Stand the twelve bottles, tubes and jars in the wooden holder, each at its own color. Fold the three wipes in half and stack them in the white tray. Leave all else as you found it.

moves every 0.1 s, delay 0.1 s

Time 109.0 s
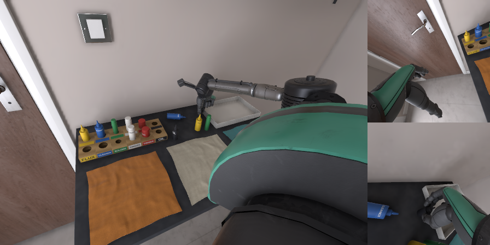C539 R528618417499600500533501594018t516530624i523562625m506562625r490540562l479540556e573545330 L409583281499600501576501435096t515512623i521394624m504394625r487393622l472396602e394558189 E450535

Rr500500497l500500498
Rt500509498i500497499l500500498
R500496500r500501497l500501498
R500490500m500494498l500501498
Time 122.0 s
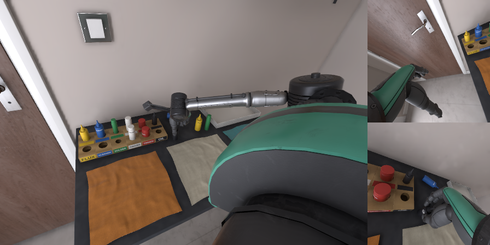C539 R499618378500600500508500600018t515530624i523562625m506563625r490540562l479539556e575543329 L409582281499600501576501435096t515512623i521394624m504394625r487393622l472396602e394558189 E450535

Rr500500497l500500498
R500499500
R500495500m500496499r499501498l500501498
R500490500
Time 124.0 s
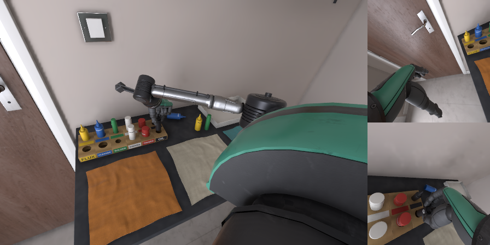C540 R480608381501600500533500594018t515530624i523562625m506563625r490542557l478541551e554560334 L409582281499600501576501435096t515512623i521394624m504394625r487393622l472396602e394558189 E450535

hold
hold
R501501500
R501503500500500499500
R501505500
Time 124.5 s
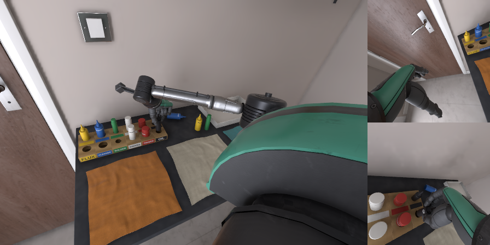C539 R481609381502600500533499594018t515530624i523562625m506563625r490542557l478541551e554560334 L409582281499600501576501435096t515512623i521394624m504394625r487393622l472396602e394558189 E450535

R500505500
R500505500
R500504500
R500504500
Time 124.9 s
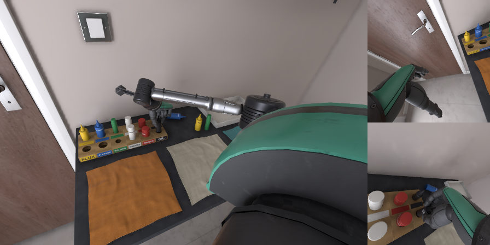C540 R481611382502600500533500594018t515530624i523562625m506563625r490542557l478541551e554561334 L409582281499600501576501435096t515512623i521394624m504394625r487393622l472396602e394558189 E450535

R500504500
R501505500
R501505500
R500505500
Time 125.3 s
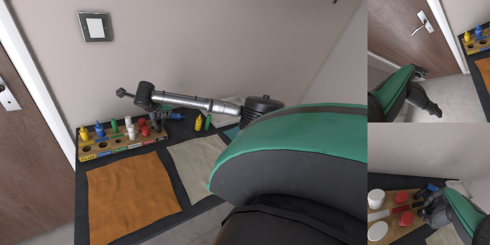C540 R481613382502600500533500594018t515530624i523562625m506563625r490542557l478541551e554561334 L409582281499600501576501435096t515512623i521394624m504394625r487393622l472396602e394558189 E450535

R500505500
R500506500
R500506500
R500505499t499507499
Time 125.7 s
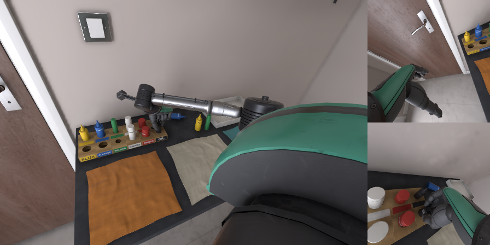C539 R481616382502600500533499594018t515530624i523562625m506562625r490542557l478541551e554562334 L409582281499600501576501435096t515512623i521394624m504394625r487393622l472396602e394558189 E450535

R500505499
R500499500t499508498i500496500m500494498
Rr500501499
R500499500
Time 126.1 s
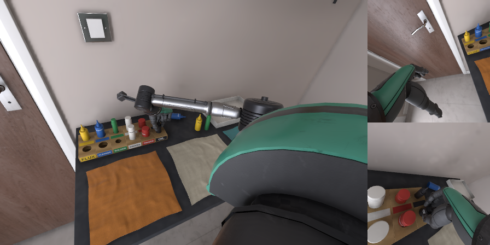C539 R481616382502600500533499594017t514530624i524562625m506562625r490543556l478541551e554562334 L409582281499600501576501435096t515512623i521394624m504394625r487393622l472396602e394558189 E450535

Rt500509498i499497499
hold
hold
Rt500506499i500498500m500497499
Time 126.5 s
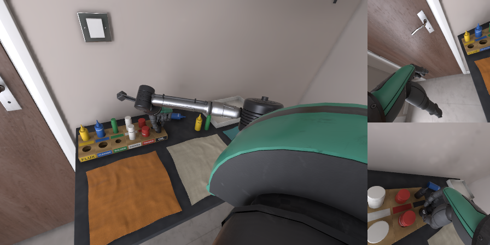C539 R481616382502600500533500594017t514530624i523561625m506562625r490543556l478541551e554562334 L409582281499600501576501435096t515512623i521394624m504394625r487393622l472396602e394558189 E450535

Rt500501500i500499500m500499500
Rt500499500i500501500m500501500
Rt500499500i500502500m500502500
Rt500498500i500503500m500502500
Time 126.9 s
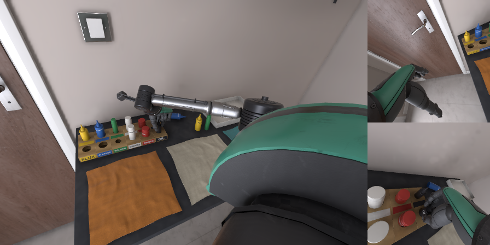C539 R481616382502600500533500594020t514528625i524563625m506564625r490543556l478541551e554562334 L409582281499600501576501435096t515512623i521394624m504394625r487393622l472396602e394558189 E450535

Rt500497500i500503500m500503500
Rt500495500i500506500m500506500r500498502l500499501
Rt501497500i500506500r500497504l500499503
Rr500498507l501497504
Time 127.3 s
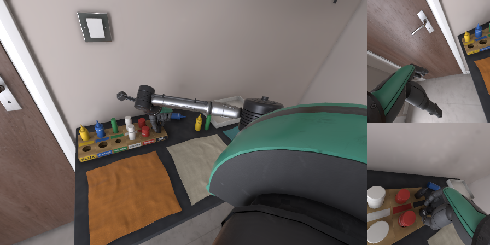C540 R481616382502600500533500594031t514524625i524569625m506570625r490541559l478540553e554562334 L409582281499600501576501435096t515512623i521394624m504394625r487393622l472396602e394558189 E450535

Rl501499505
Rr500500504
Rl500500502
Rr500500502l500500502
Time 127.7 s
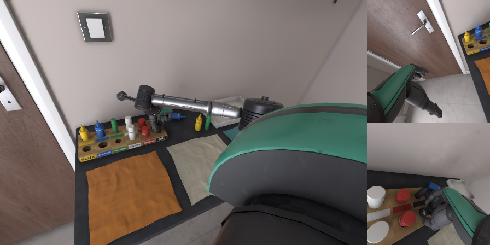C540 R481616382502600500533500594032t515523625i524570625m506570625r490540565l478539558e554562334 L409582281499600501576501435096t515512623i521394624m504394625r487393622l472396602e394558189 E450535

Rr500500502
Rl500500502
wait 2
R500495499
R500489499
R500479500
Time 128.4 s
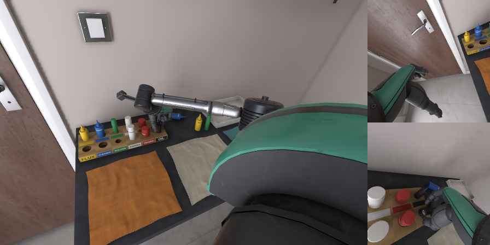C540 R481614381502600500533500594032t515523625i524570625m506570625r490540566l478539559e554562334 L409582281499600501576501435096t515512623i521394624m504394625r487393622l472396602e394558189 E450535

R500472501
R500467501
R501466500
R507468502499499500500
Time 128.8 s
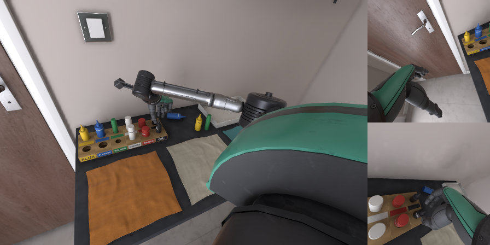C540 R481601382502600500533499594032t515523625i524570625m506570625r490540566l478539559e554558335 L409582281499600501576501435096t515512623i521394624m504394625r487393622l472396602e394558189 E450535

R515472504499498500500
R525483507500497500500
R531493508500496501500
R534498509500495501500
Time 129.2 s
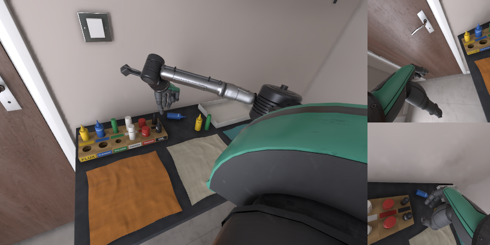C540 R492593385502600500528500596032t515523625i524570625m506570625r490540566l478539559e564551334 L409582281499600501576501435096t515512623i521394624m504394625r487393622l472396602e394558189 E450535

R534499510500495500500
R534499510500495500500
R534499509500496501500
R534499509500496501500
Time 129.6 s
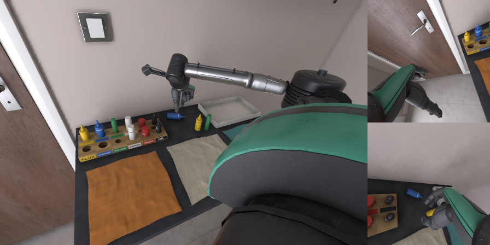C540 R504593388501600500522500598032t515523625i524570625m506570625r490540566l478539559e576537328 L409582281499600501576501435096t515512623i521394624m504394625r487393622l472396602e394558189 E450535

R534499509500495501500
R534499510500495500500
R534499510500496500500e513475484
R534499510500496500500e513479483
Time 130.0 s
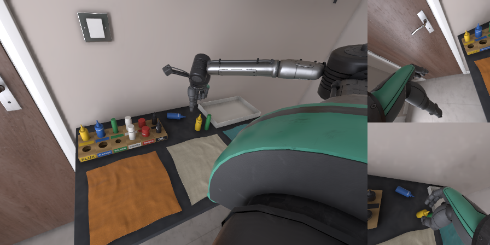C540 R520593393501600500514500599032t515523625i524570625m506570625r490540566l478539559e583524321 L409582281499600501576501435096t515512623i521394624m504394625r487393622l472396602e394558189 E450535

R534499509500496501500
R534501509500495501500
R532505509500495500500
R524514506500497500500
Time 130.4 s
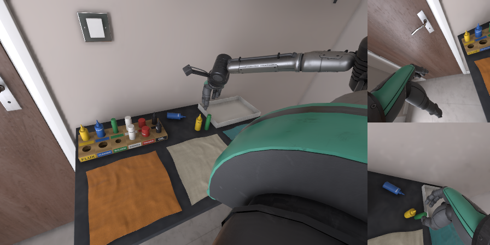C539 R532594396500600500508500600032t515523625i524570625m506570625r490540566l478539559e587516315 L409582281499600501576501435096t515512623i521394624m504394625r487393622l472396602e394558189 E450535

R514522503
R506521502500499500500
R501514501
R500506500
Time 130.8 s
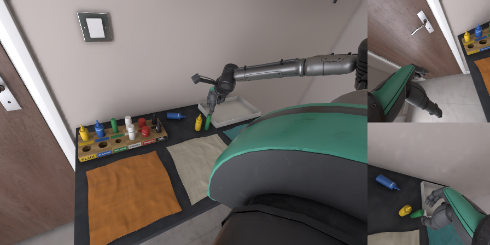C540 R536602397500600499506501600032t515523625i524570625m506570625r490540566l478539559e587517315 L409582281499600501576501435096t515512623i521394624m504394625r487393622l472396602e394558189 E450535

R499502499
hold
hold
hold
R500502499t500501500i500499500m500499500
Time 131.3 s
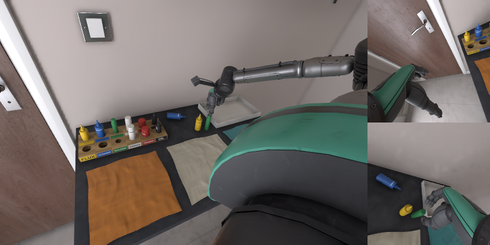C540 R536603397500600500507500600032t515524625i524570625m506570625r490540566l478539559e587517316 L409582281499600501576501435096t515512623i521394624m504394625r487393622l472396602e394558189 E450535

R500506499500501500500
R500511499
R500514499
R500515500
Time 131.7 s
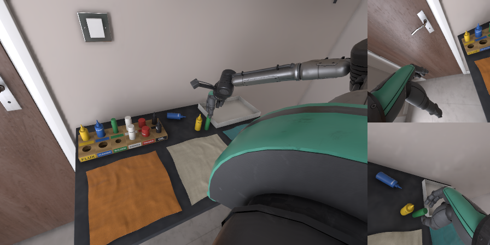C540 R536607397500600499507501600030t515524625i524569625m506569625r490540566l478539559e586519317 L409582281499600501576501435096t515512623i521394624m504394625r487393622l472396602e394558189 E450535

R500515500
R500512500
R501509499
hold
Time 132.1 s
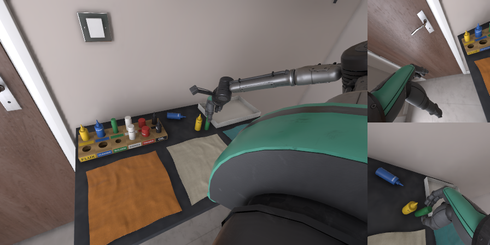C540 R536612397500600499508501600030t515524625i524569625m506569625r490540566l478539559e586521319 L409582281499600501576501435096t515512623i521394624m504394625r487393622l472396602e394558189 E450535

R500501500
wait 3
Rt500506500i500495500m500495500
hold
Rt500506500i500495500m500495500
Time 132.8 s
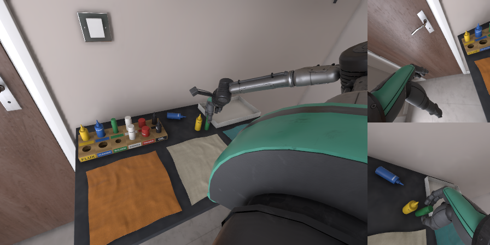C540 R536613397500600499508501600025t515527625i524567625m506567626r490540566l478539559e586521319 L409582281499600501576501435096t515512623i521394624m504394625r487393622l472396602e394558189 E450535

Rt500505500i500495500m500495500
Rt500505500i500495500m501495500
Rt500505500i500495500m501495500
Rt500501500m500500499
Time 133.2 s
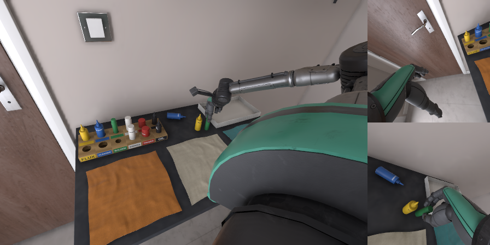C540 R536613397500600499508501600015t515532625i524561626m506562626r490540566l478539559e586521319 L409582281499600501576501435096t515512623i521394624m504394625r487393622l472396602e394558189 E450535

Rt500506498m499497498
Rt501511496i499497498m499495497r500500498l501500498
Rt501513496i499496498r500500497
Rt501509497l501501497
